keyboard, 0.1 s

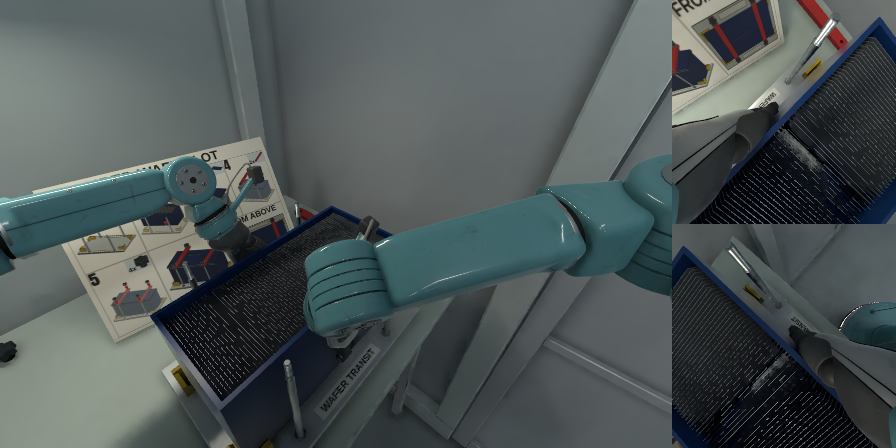R -43 373 295, -58 46 67, 47 86 -19, 26, tips 51 105 74, 27 142 98, 4 151 104. L -88 374 332, 72 47 -51, 23 -86 -46, 26, tips 49 -105 74, 26 -142 99, 4 -151 105. Base. Head 0 36. Camera 1227, 0 59 81, 100 0 0

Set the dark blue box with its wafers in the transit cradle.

R> r7 s3 x3 index 0 1 -2 L> a4 r7 x4
